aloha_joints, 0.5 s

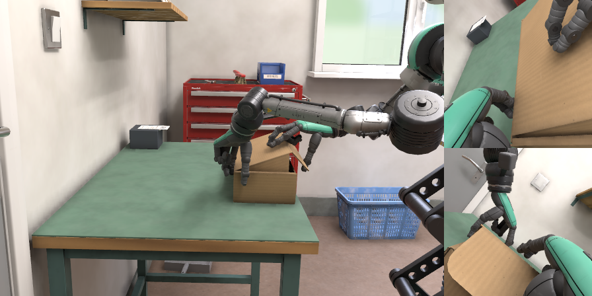R joints 38 25 -65 116 -24 -62 64, 507 52 881, 58 16 -80, 76 24 60, 96, tips 16 -14 122, 24 106 124, 7 106 125, -10 40 66, -21 39 59. L joints 65 30 -49 63 79 -67 -43, 638 153 848, 1 0 -100, -50 87 0, 71, tips 15 -4 124, 22 -91 125, 6 -89 125, -10 -41 66, -22 -39 60. Torso joints 235. Base. Camera 564 1176 1152, 11 -97 -22, -99 -11 2
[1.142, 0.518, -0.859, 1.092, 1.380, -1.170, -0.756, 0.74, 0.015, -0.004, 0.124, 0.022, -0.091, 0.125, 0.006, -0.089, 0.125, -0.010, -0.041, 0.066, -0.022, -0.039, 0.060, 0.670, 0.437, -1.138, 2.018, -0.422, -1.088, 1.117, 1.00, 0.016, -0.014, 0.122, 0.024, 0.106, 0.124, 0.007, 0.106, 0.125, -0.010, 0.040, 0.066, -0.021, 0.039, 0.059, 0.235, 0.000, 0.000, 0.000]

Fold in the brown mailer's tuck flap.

[1.140, 0.519, -0.859, 1.096, 1.388, -1.177, -0.765, 0.71, 0.015, -0.004, 0.124, 0.026, -0.086, 0.125, 0.006, -0.089, 0.125, -0.010, -0.041, 0.066, -0.021, -0.039, 0.060, 0.679, 0.392, -1.127, 1.997, -0.454, -1.152, 1.112, 0.92, 0.016, -0.002, 0.125, 0.024, 0.106, 0.124, 0.006, 0.106, 0.125, -0.010, 0.040, 0.067, -0.021, 0.039, 0.059, 0.235, 0.000, 0.000, 0.000]
